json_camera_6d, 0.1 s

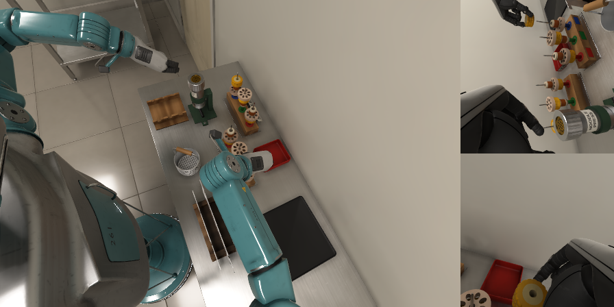R 64 20 664, -10 5 99, 99 -12 10, 25, tips 15 19 124, 15 73 125, 7 44 66. L -190 -279 721, 28 -22 93, -88 -44 17, 14, tips 15 -26 125, 16 -67 126, 6 -44 74. Base. Camera 822, 5 -41 -91
{"right": {"position": [0.064, 0.020, 0.664], "rotation": [-0.123, -0.992, 0.033, 0.987, -0.119, 0.105], "gripper": 0.025, "thumb": [0.015, 0.019, 0.124], "index": [0.015, 0.073, 0.125], "middle": [0.007, 0.044, 0.066]}, "left": {"position": [-0.190, -0.279, 0.721], "rotation": [-0.371, 0.872, 0.319, -0.884, -0.437, 0.166], "gripper": 0.014, "thumb": [0.015, -0.026, 0.125], "index": [0.016, -0.067, 0.126], "middle": [0.006, -0.044, 0.074]}, "base": [0.000, 0.000, 0.000]}

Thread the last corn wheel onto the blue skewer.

{"right": {"position": [0.063, 0.018, 0.664], "rotation": [-0.124, -0.992, 0.031, 0.987, -0.120, 0.105], "gripper": 0.010, "thumb": [0.015, 0.025, 0.123], "index": [0.016, 0.068, 0.125], "middle": [0.007, 0.044, 0.066]}, "left": {"position": [-0.190, -0.279, 0.721], "rotation": [-0.371, 0.872, 0.319, -0.884, -0.437, 0.166], "gripper": 0.014, "thumb": [0.015, -0.026, 0.125], "index": [0.016, -0.067, 0.126], "middle": [0.006, -0.044, 0.074]}, "base": [0.000, 0.000, 0.000]}
